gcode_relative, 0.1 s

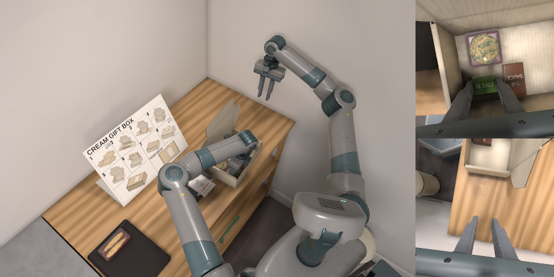R 675 -476 217, -2 6 -100, 95 32 0, 30. L 526 -180 20, 14 5 -99, 32 -95 0, 50. Base. Camera 9 372 1182, 50 -39 -77, -61 -79 0

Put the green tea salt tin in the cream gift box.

T2 G91 G1 X-0.5 Y0.1 Z-0.6 A0.0 B0.0 C0.0 S56.6
